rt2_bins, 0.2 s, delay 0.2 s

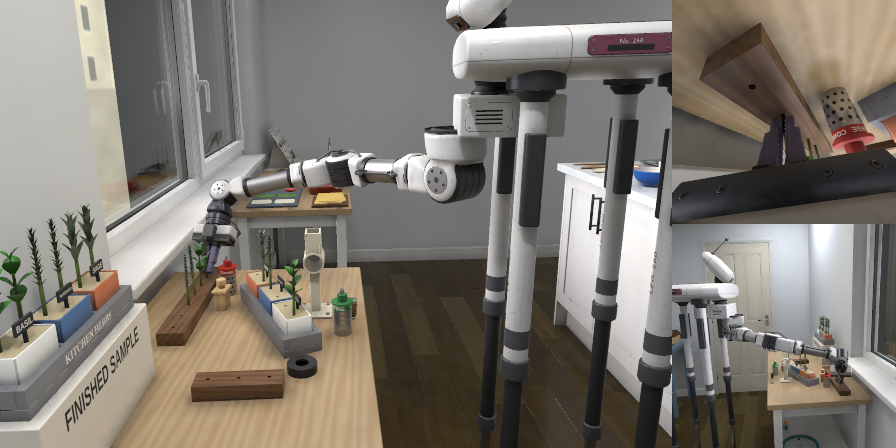R 883 -132 54, 7 57 -82, -99 12 -1, 5. Base. Camera 320 1207 539, 15 -96 -25, -99 -15 -3

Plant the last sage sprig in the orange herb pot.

0 128 128 128 128 128 128 249 128 128 128
